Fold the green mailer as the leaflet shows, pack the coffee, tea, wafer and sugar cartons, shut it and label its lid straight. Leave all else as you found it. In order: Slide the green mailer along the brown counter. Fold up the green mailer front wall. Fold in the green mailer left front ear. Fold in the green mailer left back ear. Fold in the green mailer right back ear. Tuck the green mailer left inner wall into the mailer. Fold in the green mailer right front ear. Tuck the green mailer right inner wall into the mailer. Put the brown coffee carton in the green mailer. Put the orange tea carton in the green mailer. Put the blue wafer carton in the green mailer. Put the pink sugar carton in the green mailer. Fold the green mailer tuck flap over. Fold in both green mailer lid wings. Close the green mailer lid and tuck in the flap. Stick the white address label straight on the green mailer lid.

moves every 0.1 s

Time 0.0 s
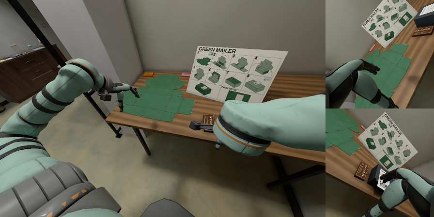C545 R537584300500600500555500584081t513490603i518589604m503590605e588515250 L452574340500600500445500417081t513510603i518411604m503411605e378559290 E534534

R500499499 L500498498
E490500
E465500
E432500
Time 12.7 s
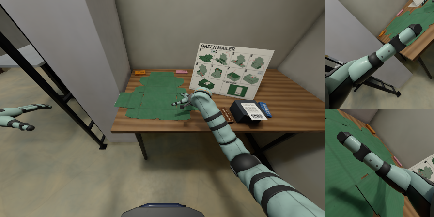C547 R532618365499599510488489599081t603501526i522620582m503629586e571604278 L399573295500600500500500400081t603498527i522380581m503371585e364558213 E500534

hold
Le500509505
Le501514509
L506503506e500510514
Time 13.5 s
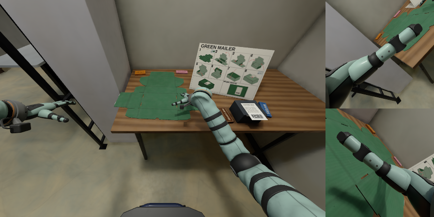C547 R532618365499599511488489599081t603501526i522620582m503629586e571604278 L409582310500600501496501400081t603498527i522380581m503371585e364557226 E500534

L527520536503503499500e505491540
L525520536503503499500e508512542
L526520536503504499500e513532543
L528520536503504499500
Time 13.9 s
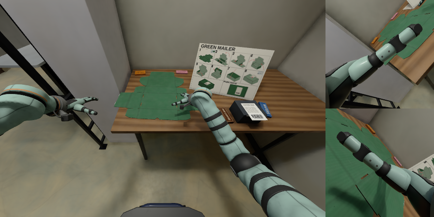C547 R532618365499599511488489599081t603501526i522620582m503629586e571604278 L420592326501600503491503400081t603498527i522380581m503371585e367560245 E500534

L529520536503504500500
L528521536503504500500
L528521536503504499500
L528521536503503499500
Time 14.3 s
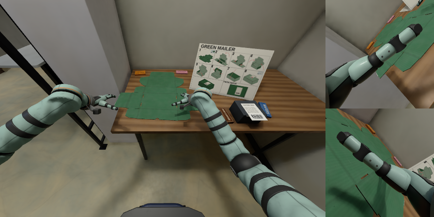C547 R532618365499599511488489599081t603501526i522620582m503629586e571604278 L431602343501600505486505401081t603498527i522380581m503371585e378574261 E500534

L527521536503503500500
L527521536503503500500
L527521536503503500500
L527521536503504500500
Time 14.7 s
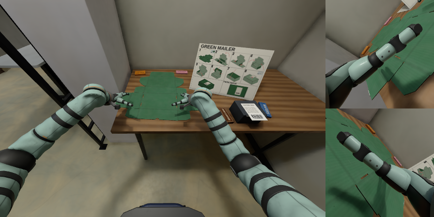C547 R532618365499599511488489599081t603501526i522620582m503629586e571604278 L443612359502600507481508402081t603498527i522380581m503371585e391583273 E500534

L527521536503504500500
L522517528503503499500
L512508513
hold
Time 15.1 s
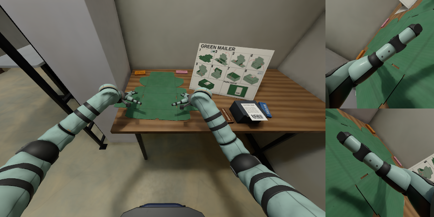C547 R532618365499599510488489599081t603501526i522620582m503629586e571604278 L450618369503600510477510403081t603498527i522380581m503371585e403586280 E500534

hold
hold
hold
L500499500
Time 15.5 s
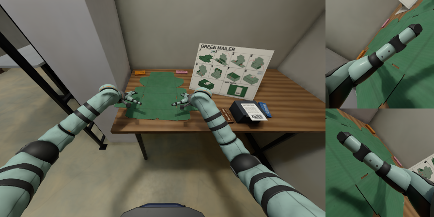C547 R532618365499599511488489599081t603501526i522620582m503629586e571604278 L450618369503599510477511403081t603498527i522380581m503371585e403586280 E500534

L499499500
hold
hold
hold
R501512500 L501512500
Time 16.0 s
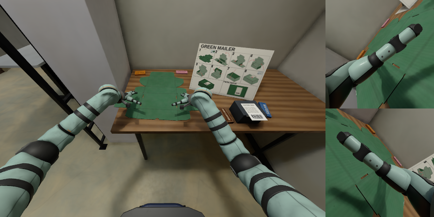C547 R532618365499599511488489599081t603501526i522620582m503629586e571604278 L449618369503599510478511403081t603498527i522380581m503371585e403586280 E500534

R502524500499500500500 L502524500
R502524500 L502524500
R501519499 L501518500
R500515499 L500515499
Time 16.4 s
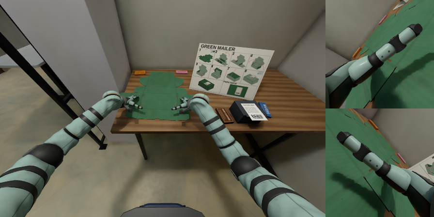C547 R533628365499600509488491599081t603501526i522620582m503629585e571606276 L450628370503599510478510403081t603498527i522380581m503371585e405590279 E500534

R500512499 L500512498
R501510499i501503495m501497503 L500509499i500500501m501503505
Ri502505491m502493507 L500507500i500502504m502508510
Ri503505491m503489511 Li501506508m503509512
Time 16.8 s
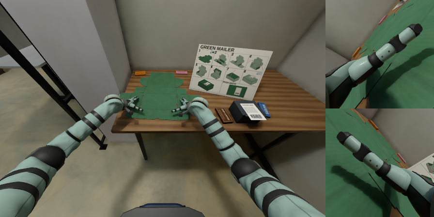C547 R533631367498599512488488598081t603501526i522623578m503633580e572607276 L450631371503599513478513403081t603498527i522377578m503366580e405592280 E500534

Ri504505491m503484516 Li501509510m503515516
R500504500i502502496m503485516 Li501511512m503517518
R500507500i499498503m503488514 L500509500i501509509m503516516
R500511499i498496506m502489513 L500513498i500507507
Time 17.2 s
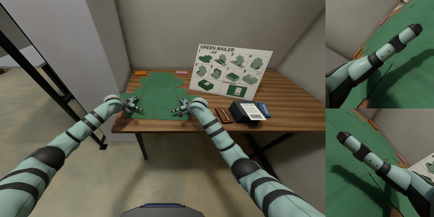C547 R533632367498599513488487598081t603501526i525625575m504633580e572607276 L450631372504599515478515404081t603498527i523380582m504369584e405593280 E500534

R501510493m502489513 L501513491495500502500i500502501m502513512
R502508486i498498502m501486515 L502512483494499502500i500501501m502512513
R503507477495499499500i498499501m501483518e509509488 L502509473i501503503m503514515
R504506470495498499500m500484518 L503507465494500502500i501508509m502517518
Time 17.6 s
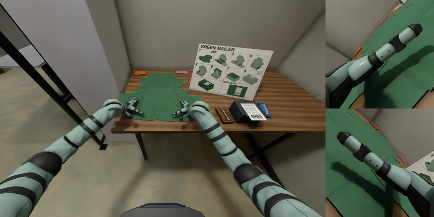C547 R533632361498599514488486598081t603501526i523625576m504635578e575610271 L451632365504599515479516403081t603498527i523375576m504365578e402595274 E500534

R504506467i498500500m500483518 L503507462494499502500i500511512m502516518
R504506467495499500500m500483518 L503507462i500515515m502517518
R504507468495498500500i500501498 L504508463494499501500i499515515m501517518
R504507468i501501498 L503508463m500517518
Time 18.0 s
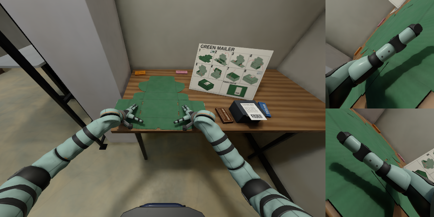C547 R534632348497599515485485598081t603501526i522625576m503634578e579616261 L452631350503599516481516403081t603498527i523378579m504367581e397599266 E500534

R504506468494499499500i503501497m502483518 L503509463494499501500i499514514m500517518
R505506468494499499500i504502497 L503510463m500517517
R505506470495499499500m502483518 L503510464493499502500
R504506472495499499500m501483518 L503510466i500515514m501516516
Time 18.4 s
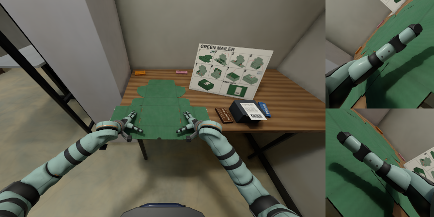C547 R536632334497599515483485597081t603501526i525626574m505634578e582619250 L454631335503599517484517403081t603498527i522379580m503368582e393603256 E500534

R503506476495499499500i499498503m500483518 L502510472i500516515
R502506481i497495507m498483518 L502510478i501516514m502516516
R501505489495499500500i497494508m497483518 L501510486493500501500i502515514m503516516
Ri496491510 Li502513512
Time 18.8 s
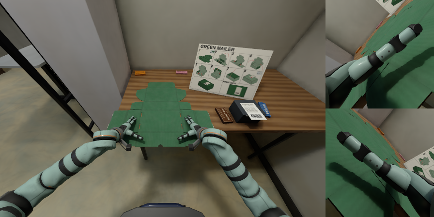C547 R537632327497599514482485597081t603501526i524625576m503634578e584621245 L455631327503599517484517403081t603498527i523379581m504368582e392605251 E500534

R501506499495500499500i496487514 Li502512511m503516515
Ri496484515m500483517 Li502511510
R502507498i497486514m501484517 L500510496i501510509
R502508493i498486514m502485516 L501510490493500502500i500510510m501518517
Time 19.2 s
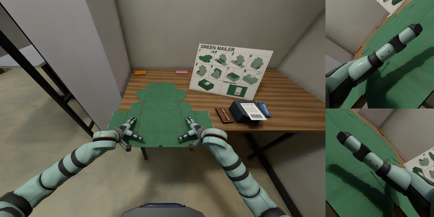C547 R537631327497599515481485597081t603501526i522622579m502633580e585621245 L455631327503599517484517403081t603498527i524378580m505368581e392605251 E500534

R503509488494499499500i499488512m504487514 L502510484493499502500i498512511m500518517
R503509486i501489511m505487514 L502510481i497513513m498518517
R502507487494499499500i503489511m505487514 L501509482493499501500i496515514m498518517
R501499491i503490511m505488514 L500501488m498518517
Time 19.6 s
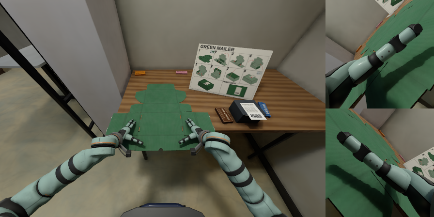C547 R537631322496599515480485597081t603501526i523622579m504632581e586621241 L455631321503599517486517402081t603498527i522379580m503368582e391606247 E500534

R501490496i503491510m504488514 L499492494i497516515m499518517e499494510
R500484499i501491509m501487513 L499485498i499514512m501517516
R500481499i498496504m497488511 L499482498i500507506m502514512
R500485498i496504497m493494504 L499488498i502495495m503504504
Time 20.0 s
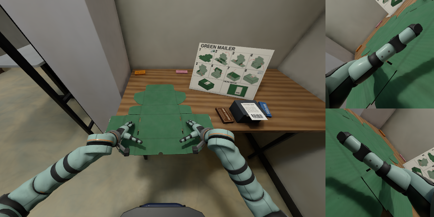C547 R538625320497599511480489597081t603501526i525612589m507620595e584621243 L455625318502599512486512402081t603498527i520393593m503383597e391604249 E500534

Ri497507493m495505495 L500494498498500501500i502488489m503490491
Ri499506493m498510490 Li502489490m501486488
Rm501510491 Li501494494m499489490
Li500497497
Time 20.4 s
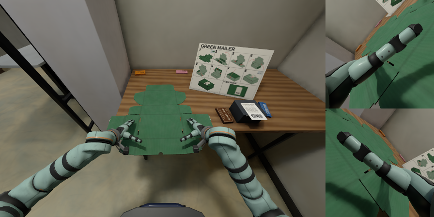C547 R538624320498599510480490597081t603501526i522619582m502626588e583621244 L455624318501599511486511402081t603498527i523381583m505372588e391603251 E500534

Ri500501499 Lm499499498
R500500500
Lm500499498
R500500500 Lm500497496
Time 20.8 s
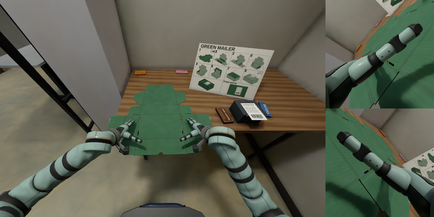C547 R537624321498600510480490597081t603501526i522620581m503629586e583621244 L455624318501599510486511402081t603498527i522379581m504373589e391603251 E500534

hold
hold
hold
R498508499 L499508500
R497515500e505499495 L498516501
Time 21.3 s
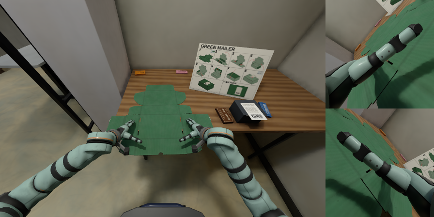C547 R537627321498600510480490597081t603501526i522620581m503629586e583621244 L454627318502599510486510402081t603499527i522379581m504373588e391604250 E500534

R498515500 L498516500
R500513499 L499513499m499496495
R500514499m501498501 L500514499m499494491
R500515500m502496504 L500515501i500502501m498494490
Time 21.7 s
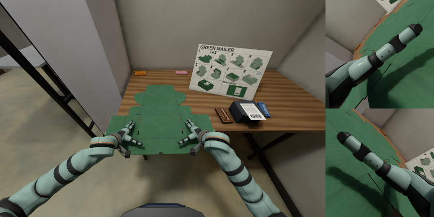C547 R536632322497599512480487597081t603501526i522623577m503634579e585621243 L454632319502599513486513402081t603499527i522376577m504365578e391605248 E500534

R500512501498501499500i501496505m503492509 L499512506497502500500i501503503m498495491
R499509501496502499500i501492510m503484517 L498508510496503500500i501506507
R498508501495503500500i501489513m503484517 L498506511496503501500i502514515m500500501
R498508500495504499500i500487514 L498505511496503501500i502515517m501505508
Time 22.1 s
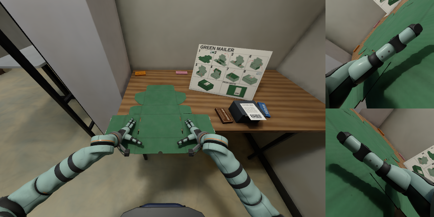C547 R536632322497599515484485598081t603501526i523624577m504634579e584622241 L454633323503599514482515403081t603499527i523375574m502363573e390605249 E500534

R498508500495504499500i500484516m502486516 L498505511496503501500m503509514
R499507500494503499500i499484516m502488514 L498505511495503502500i501513515m503516519
R500499499i498484515m501490512 L499498507495502502500i499513514m503516519
R500491500i497484515m499489513 L499490503i497512513m503516518
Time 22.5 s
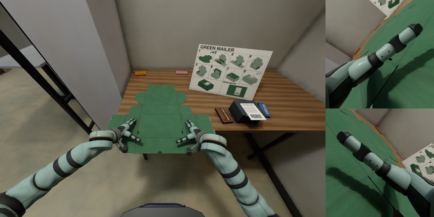C547 R535630322498599514488486598081t603501526i523619583m505630584e582622241 L453630326503599515479516404081t603499527i525382583m505371586e389602251 E500534

R500484500i496485513m498489512 L500484501i494512512m502509511
R501481499i496490508m497489511 L500482499i492506506m500501501
R501486497i497500499m497496504 L500486498i493497498m498493492
Ri500510491m499505495 Li500491492m497493492
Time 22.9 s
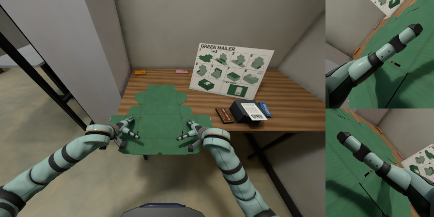C547 R535624320498599510488490599081t603501526i519610591m502620595e578623243 L453624324502599511479512403081t603499527i517387589m505373589e388599253 E500534

Ri502512489m501508491 Li504491491m498494492
Rm502507492 Lm499499499
Ri502504496m501504495 Li503497497
B495505499
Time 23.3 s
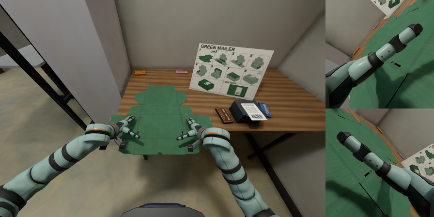C547 R535624320498600510488490599081t603501526i522620582m503628586e577622244 L453624324502599511478511403081t603499527i522379582m503370585e388599253 E500534

Rm500501499 B490510499
B490510499
hold
R501500501
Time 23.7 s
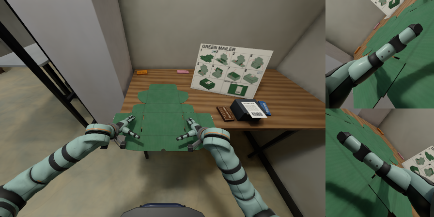C547 R536624321499599510488490599081t603501526i522620581m503629585e579623245 L454624325503599511478511403081t603499527i522379582m503371586e390599255 E500534

L504500503
hold
hold
hold
